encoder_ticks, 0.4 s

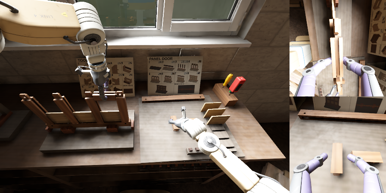R joints 14 15 -35 86 5 -53 120, 508 -198 84, 67 5 -74, 7 -100 0, 48, tips 0 -33 146, 0 32 147. L joints 115 4 -126 69 -68 30 -24, 490 174 326, 7 6 -100, 100 3 7, 19, tips 0 17 145, 0 -19 146. Torso joints 665. Base. Head 0 46. Camera 97 -1 716, 69 0 -72, 0 -100 0
2208,2213,1655,3025,2101,1443,3413,48,0,-33,146,0,32,147,3359,2091,612,2833,1278,2390,1771,19,0,17,145,0,-19,146,665,0,0,2048,2047,2569

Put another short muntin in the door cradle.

2221,2181,1631,2902,2138,1534,3400,49,0,-34,146,0,32,147,3310,2135,633,2920,1327,2261,1832,4,0,-14,129,0,26,115,665,0,0,2048,2047,2569
